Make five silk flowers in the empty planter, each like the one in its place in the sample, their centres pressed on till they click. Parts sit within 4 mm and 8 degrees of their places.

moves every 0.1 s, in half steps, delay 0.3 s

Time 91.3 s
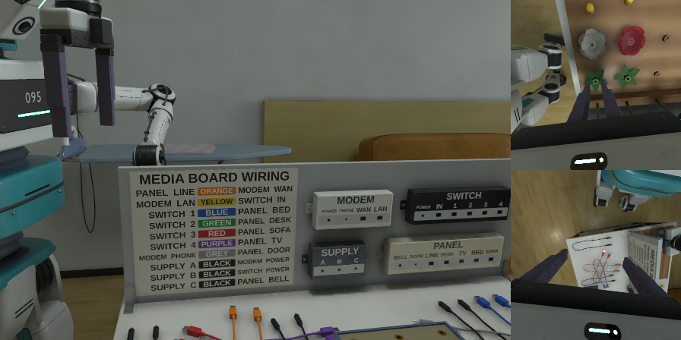C513 R434526416500600500513500599128e393472353 L435624501504599485597500524026e426526579

L500518500e506502497
hold
hold
L500500500500498500487
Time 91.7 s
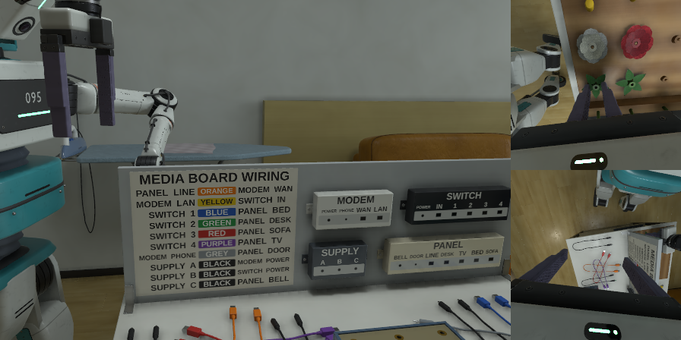C513 R434527416500600500513500599128e393472353 L435631501503599486597500524026e427529577

hold
hold
hold
hold
hold
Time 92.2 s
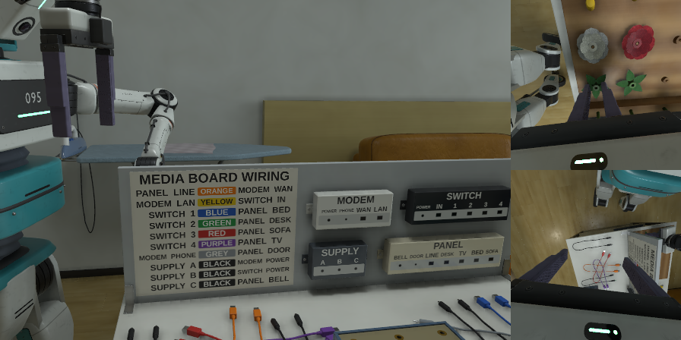C513 R434526416500600500513500599128e393472353 L435631501504599485597500525015e427529577

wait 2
L500478500
L498452500
L500434500
L500426502
L500424500
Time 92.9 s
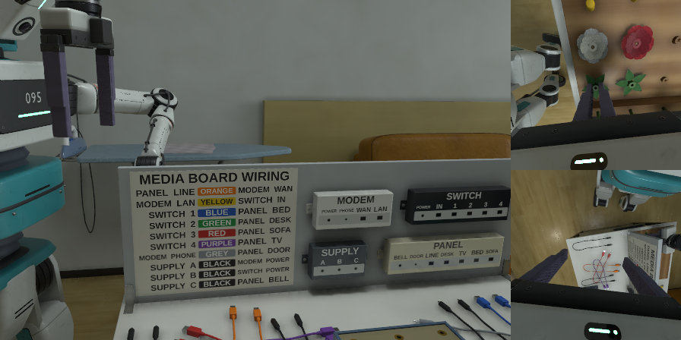C513 R434527416500600500513500599128e393472353 L435631501504599485597500525013e427528578

Re500500500 L500424500e487462510
L502422500e487460510
L503422495
L507420491500502500500
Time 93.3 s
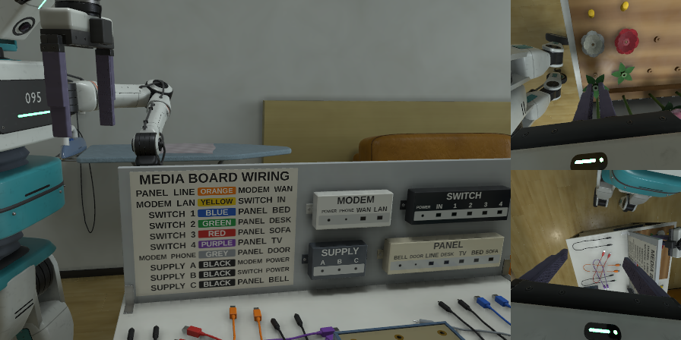C513 R434527416500600500513500599128e393472353 L435613501504599485597500525013e423521582

L510416486500504500500
L512410474500506502500
L510412460502506502500e530448467
L492436447502506500500e539450452
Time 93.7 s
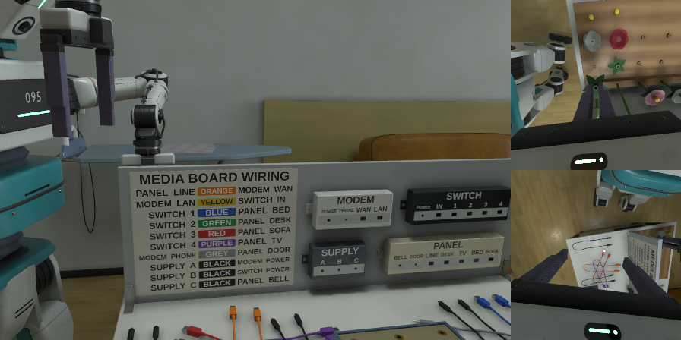C513 R434526416500600500513500599128e393471353 L435598501504599485597500525013e421513583

L475462439500506500500e542462445
L472484448e536474454
L479496465498502500500
L487500482
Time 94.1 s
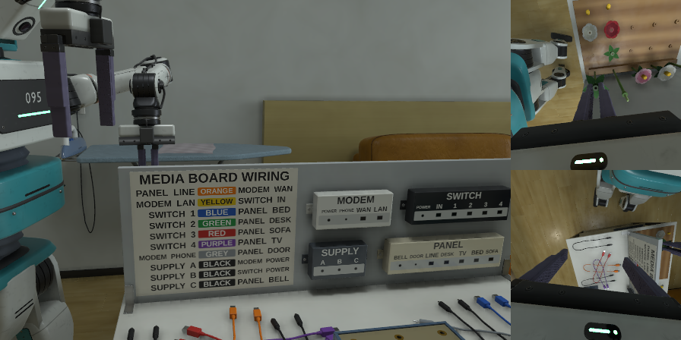C513 R434527416500600500513500599128e393472353 L437578492503599486598499520013e426503576

hold
hold
hold
L512514502500504500500
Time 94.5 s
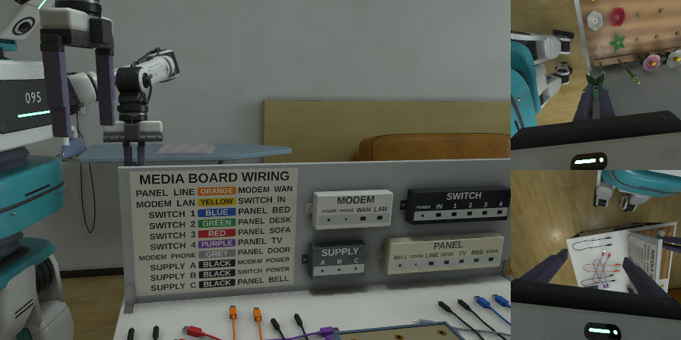C513 R434527416500600500513500599128e393472353 L432575484503599485598500518013e432499568

L525526504500506500500
L529534504500506500500
L527538504500506500500
L516538502
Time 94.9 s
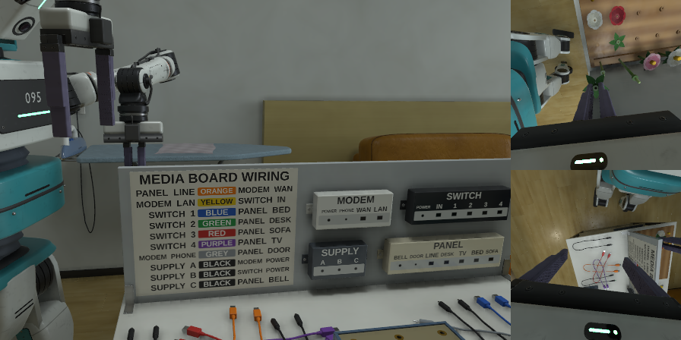C513 R433526416500600500513500599128e393472353 L433577484503599485599500517013e432500569

L506534501
L502526500
L500520500
L500518500
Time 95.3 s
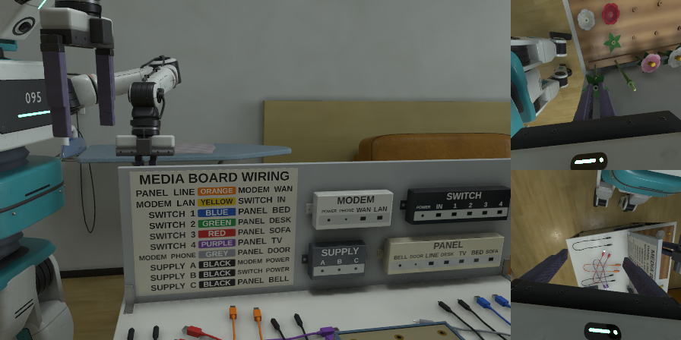C513 R434527416500600500513500599128e393472353 L438585484502599485599500513013e434505569

L498516500
hold
L500502500
hold
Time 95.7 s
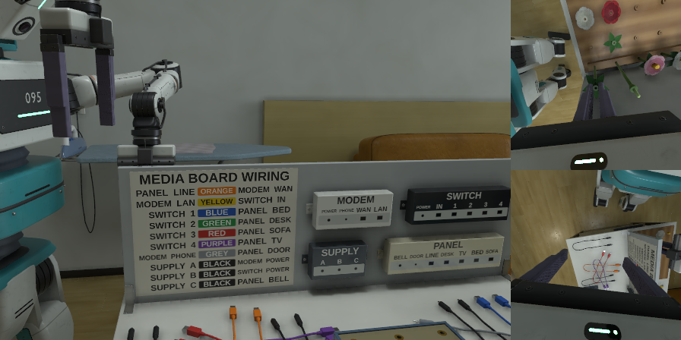C513 R434527416500600500513500599128e393472353 L438590485502599485599500513013e434508568

hold
L500508500
L500516500
L500518500
L500514500500500500511
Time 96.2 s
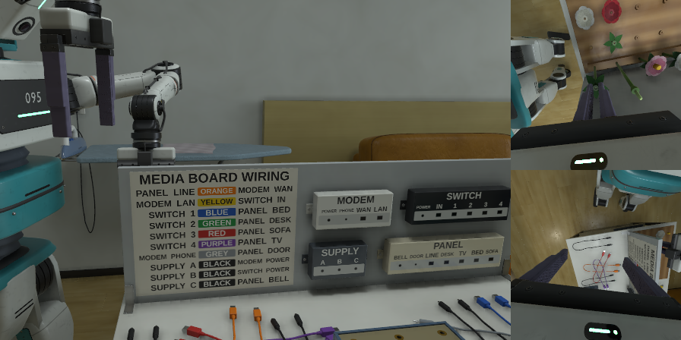C513 R434527416500600500513500599128e393472353 L438591485502599485599500513013e435509568

L500508500
hold
hold
hold
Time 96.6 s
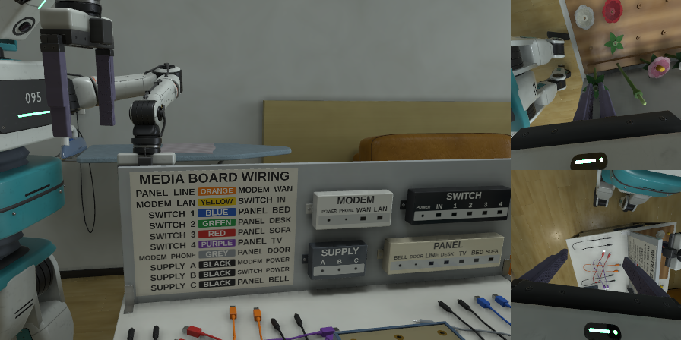C513 R434527416500600500513500599128e393472353 L438594485502599485599500513013e435510568

hold
L500496500
L500478500e496482501
L501460504
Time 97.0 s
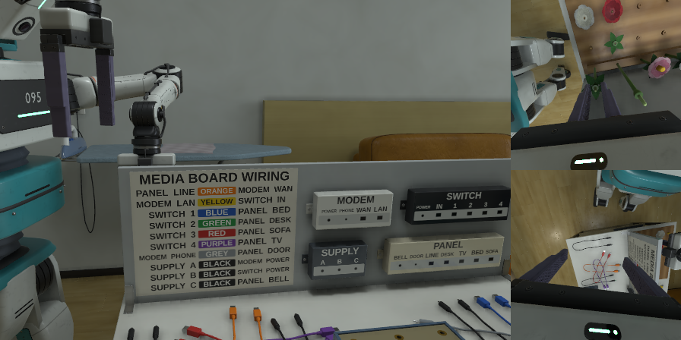C513 R434527416500600500513500599128e393472353 L438595485502599485599500513024e435511568

L505458532
L513466561500502500540
L518486582500502500540
L520510594500502502540
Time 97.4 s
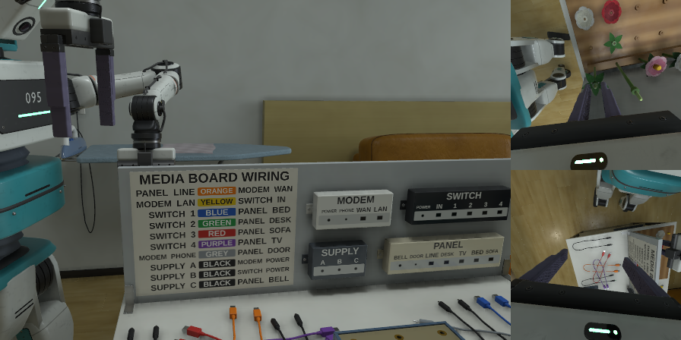C513 R434527416500600500513500599128e393472353 L438591485502599485599500513024e434507569

L524534592502502502540
L526552583502502500538
L526568567e459526526
L525580557502502500500e478520513
